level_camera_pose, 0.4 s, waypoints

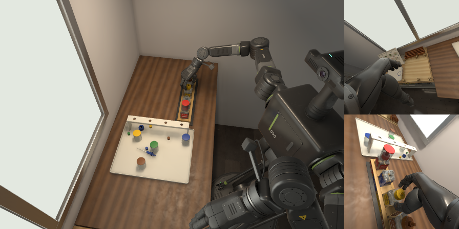R 104 1025 1024, 1 100 0, -82 0 -58, 45, tips 15 17 124, 24 76 126, 6 76 125, -10 40 66, -21 39 59. L 106 593 141, 0 100 0, 96 0 28, 96, tips 15 12 123, 21 -106 124, 4 -106 125, -13 -107 122, -28 -104 102. Base. Camera 1154, 0 79 61, 100 0 0
R526756506501600500418500442045t500500500i500500500m500500500r500500500l500500500 L526648285500600500596500528096t500500500i500500500m500500500r500500500l500500500 B500500500

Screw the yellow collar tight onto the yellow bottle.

R526757506500600500493500400045t501500500 L526648285501600500596500528096
